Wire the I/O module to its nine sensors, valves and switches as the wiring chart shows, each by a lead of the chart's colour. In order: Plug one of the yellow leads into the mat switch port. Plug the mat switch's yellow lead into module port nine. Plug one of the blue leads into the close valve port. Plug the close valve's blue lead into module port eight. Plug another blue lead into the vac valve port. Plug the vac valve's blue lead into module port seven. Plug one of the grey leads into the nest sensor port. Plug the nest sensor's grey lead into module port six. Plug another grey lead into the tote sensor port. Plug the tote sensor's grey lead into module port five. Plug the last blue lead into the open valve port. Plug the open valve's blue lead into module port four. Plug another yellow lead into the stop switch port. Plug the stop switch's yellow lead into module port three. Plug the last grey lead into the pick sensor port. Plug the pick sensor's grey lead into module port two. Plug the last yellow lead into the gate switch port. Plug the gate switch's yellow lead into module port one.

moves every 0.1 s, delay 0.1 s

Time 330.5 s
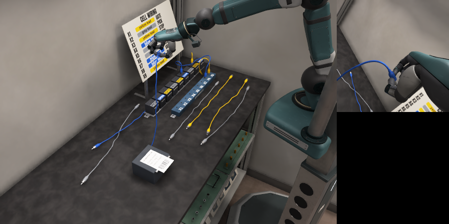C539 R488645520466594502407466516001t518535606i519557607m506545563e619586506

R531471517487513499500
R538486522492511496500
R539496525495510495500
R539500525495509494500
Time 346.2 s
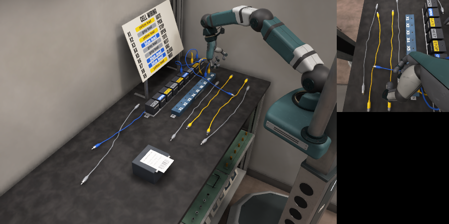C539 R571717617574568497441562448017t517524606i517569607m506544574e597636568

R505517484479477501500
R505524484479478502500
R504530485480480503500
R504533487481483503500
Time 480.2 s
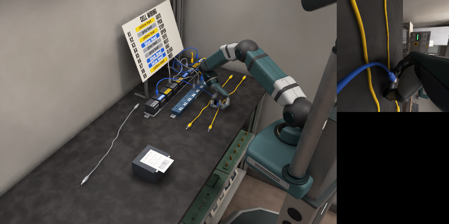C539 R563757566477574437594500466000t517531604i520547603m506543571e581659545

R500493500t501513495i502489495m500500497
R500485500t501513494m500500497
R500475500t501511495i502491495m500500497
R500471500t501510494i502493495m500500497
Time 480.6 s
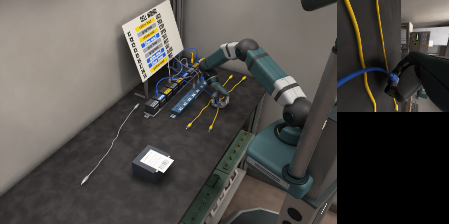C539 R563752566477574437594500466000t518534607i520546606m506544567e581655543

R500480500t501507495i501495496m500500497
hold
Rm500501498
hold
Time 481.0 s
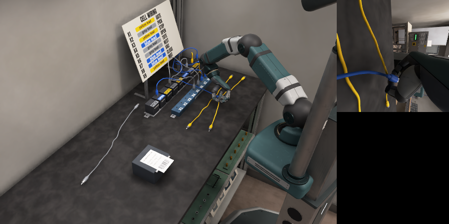C539 R563745566477574437594500466000t517534607i520546606m507544563e582652542

hold
hold
hold
hold
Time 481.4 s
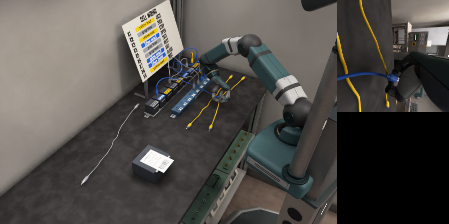C539 R563745566477574437594500466000t517534607i520546606m507545562e582652542

R500499497t501506496i501496497m500500501
R499498495500499500500t500500498i499505500m500499505
Rt500494500i497517502m500499506
Rt500490500i497521502m500499506
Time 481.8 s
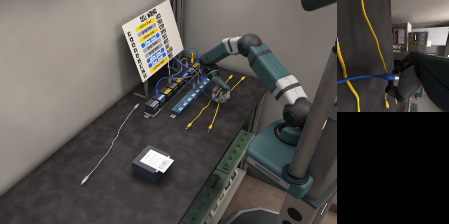C539 R563745565478574437594500467000t517535606i520549605m507544565e582651542

Rt500492500i498518501
Rt500495500i499509500m500500502
Rm500500505
hold
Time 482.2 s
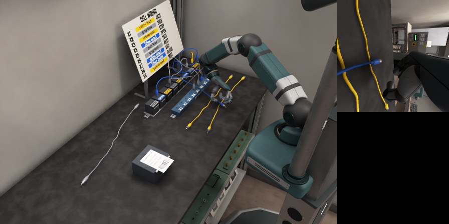C539 R563745565478574437594500467016t517525606i517569607m507544570e582651542

hold
hold
hold
hold
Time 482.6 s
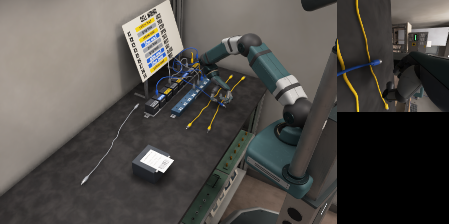C539 R563745565478574437594500467017t517525606i517569607m507544574e582651542

R501474500497493510500
R501448500494485521500
R502437499493482525500
R502441499493481525500
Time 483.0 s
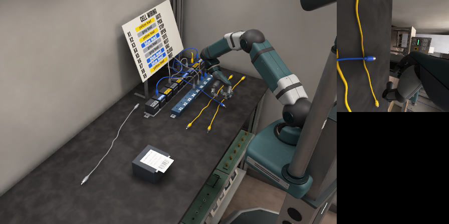C539 R563730565473566430596518480017t517525606i517569607m507544574e586639537

R500453501492480524500
R500466501491479523500
R499481502490479522500
R499491502490479522500
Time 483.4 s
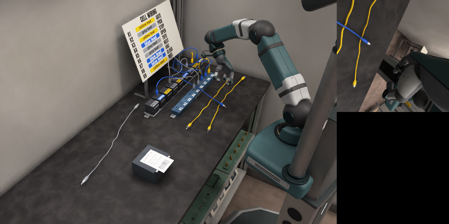C539 R563711564476547415587550504017t517525606i517569607m507544574e589633533

R498499502489478521500
R498504502489478521500
R497506502489478521500
R498505502490479520500
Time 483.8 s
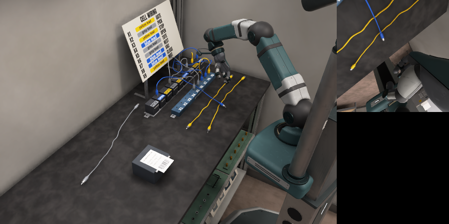C539 R563710564495528404563576518017t517525606i517569607m507544574e587637536

R498505502490478520500
R497505501489478520500
R497505501489478520500
R497505500489478520500
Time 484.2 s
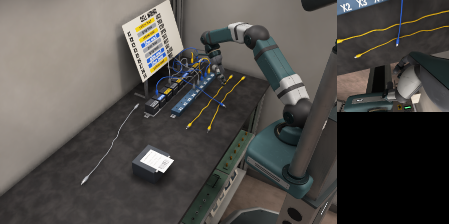C539 R562712565521514403531593520017t517525606i517569607m507544574e585642538

R497504500489477520500
R497504500489477520500
R497504500489478519500
R497503499489478519500
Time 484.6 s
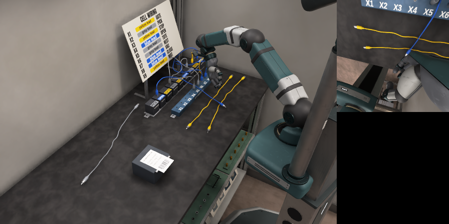C539 R562714565549509413497600508017t517525606i517569607m507544574e581646539

R497503499488477519500
R498503499488477519500
R498503499488477519500
R498502499488478519500
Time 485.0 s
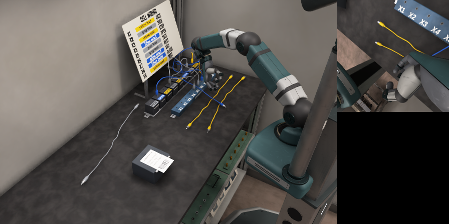C539 R561715565573512432470594485017t517525606i517569607m507544574e578648538

R498502498488478519500
R498502498487477519500
R498501498487478518500
R499502499487478518500
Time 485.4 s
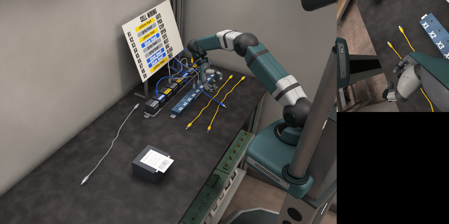C539 R561717566587525456456578455017t517525606i517569607m507544574e576648536

R500503499487478519500
R500505499486478519500
R499509499486478518500
R499515500485479518500
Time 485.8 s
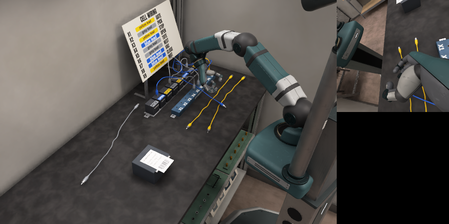C539 R561719566588543479457553427017t517525606i517569607m507544574e574647535

R500523501484479517500
R499530501484480516500
R499533502485482515500
R499535502486484515500
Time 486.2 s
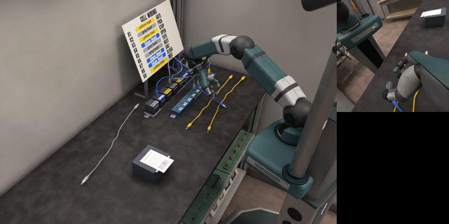C539 R560730567579560492473524407017t517525606i517569607m507544574e572654537

R500535502486484514500
R499533502487486513500
R499520501492491508500
R500507500497497503500
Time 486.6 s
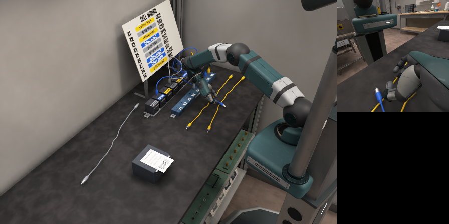C539 R560745568568573494491501400017t517525606i517569607m507544574e570663539

hold
hold
hold
R508504504500502500500t499494500i499506500
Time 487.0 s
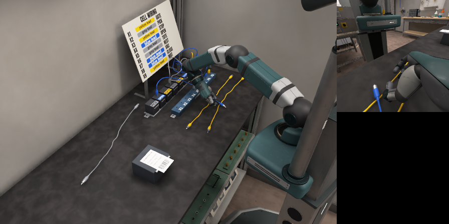C539 R560746568567574494492500400017t517525606i517569607m507544574e570663539

R516509508500504500500t498492501i499508500
R520512510500505500500t499493500
R519512509501505500500
R515513507501504500500
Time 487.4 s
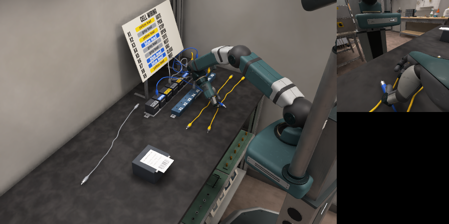C539 R567750572566574490485500401028t516517607i516577607m507544574e575665543

R511514505500503500500
R507515504500502500500
R504515502
R501509500
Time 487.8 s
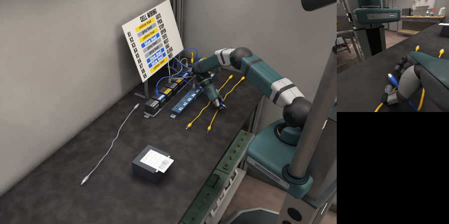C539 R571757573566574487481500402028t516517606i516577607m507544574e576670545

R500503500
hold
hold
hold
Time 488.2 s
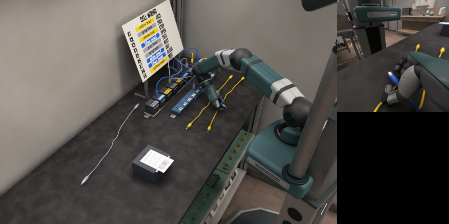C539 R571757573565575488481500402028t517517606i516577607m506544574e576670545

Rm499499500
Rt500505500i501495500
Ri500495500
Ri500495500
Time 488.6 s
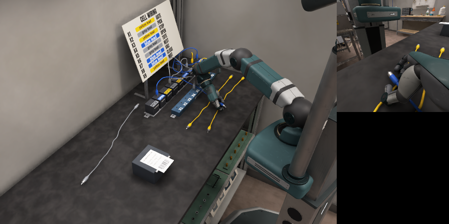C539 R570757574565575488481500402025t518519606i517574607m505543574e576670545

Rt498499500i500495500m501500500
Rt498499500i500495500
hold
Ri501495500
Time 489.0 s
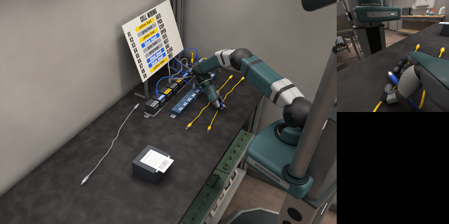C539 R571757573565575488481500402022t517518606i517568607m506543574e577670545

Ri501495500
hold
Ri500495500
Ri500495500
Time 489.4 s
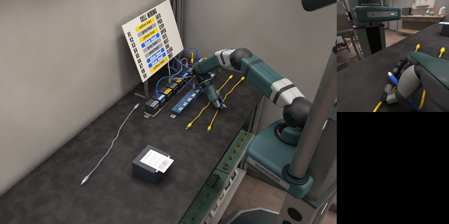C539 R571757573565575488481500402020t517518606i518563608m506543574e577669545

hold
Ri501495500
Ri501495500
Ri501495500
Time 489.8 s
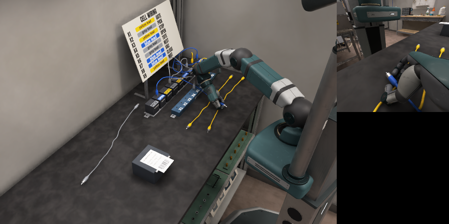C539 R571757573565575488481500402017t517518606i519558608m506543574e577669545

Ri500495500
Ri500495500
Ri500495500
Ri501495499
